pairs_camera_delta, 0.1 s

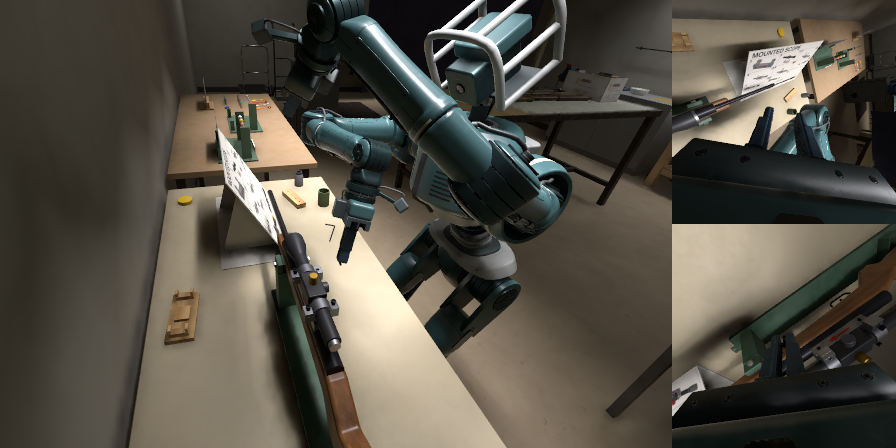R 15 65 677, -26 94 21, 10 25 -96, 7. L -82 -231 618, -39 23 89, 30 -88 36, 30. Base. Camera 629, 7 -83 -55

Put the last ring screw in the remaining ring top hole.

R: position x=+0 y=-9 z=-14 rotation rx=+2.9 ry=-8.4 rz=+1.3 grip=-7 | L: position x=+0 y=+0 z=+0 | base forward=+0 left=+0 turn_left=+0.0
